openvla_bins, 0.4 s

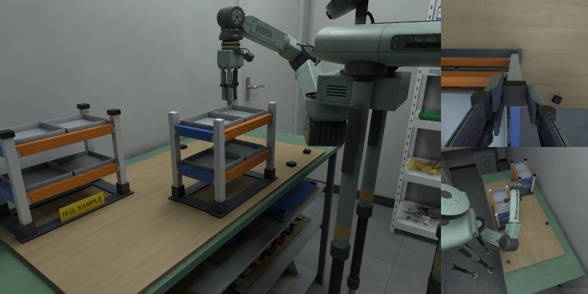R 37 -182 1097, 2 95 31, 60 -26 76, 26. Base. Camera 461, -1 -95 -31

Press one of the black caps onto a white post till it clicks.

128 131 129 128 128 128 36 128 128 128
